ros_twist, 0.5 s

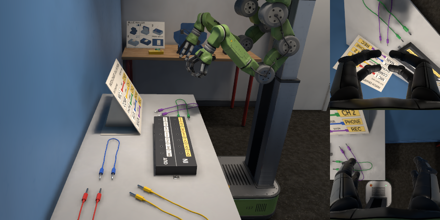R 457 -160 258, 50 5 -87, 2 -100 -5, 126, tips 18 -74 147, 18 74 147, -18 74 147, -18 -74 147. L 436 152 235, 49 -6 -87, -49 81 -33, 14, tips 18 15 131, 18 -15 131, -18 -15 130, -18 15 131. Base. Camera 660 1530 678, -6 -90 -43, -100 5 3

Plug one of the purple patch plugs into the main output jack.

right_twist: {linear: {x: 0.000, y: 0.000, z: 0.000}, angular: {x: 0.00, y: 0.00, z: 0.00}}
right_gripper: {position: 0.126}
right_thumb: {thumb_x: 0.000, thumb_y: 0.000, thumb_z: 0.000}
right_index: {index_x: 0.000, index_y: 0.000, index_z: 0.000}
right_middle: {middle_x: 0.000, middle_y: 0.000, middle_z: 0.000}
right_ring: {ring_x: 0.000, ring_y: 0.000, ring_z: 0.000}
left_twist: {linear: {x: 0.122, y: -0.012, z: -0.178}, angular: {x: 0.01, y: 0.30, z: 0.01}}
left_gripper: {position: 0.015}
left_thumb: {thumb_x: 0.000, thumb_y: 0.000, thumb_z: 0.000}
left_index: {index_x: 0.000, index_y: 0.000, index_z: 0.000}
left_middle: {middle_x: 0.000, middle_y: 0.000, middle_z: 0.000}
left_ring: {ring_x: 0.000, ring_y: 0.000, ring_z: 0.000}
cmd_vel: {linear: {x: 0.000, y: 0.000}, angular: {z: 0.000}}
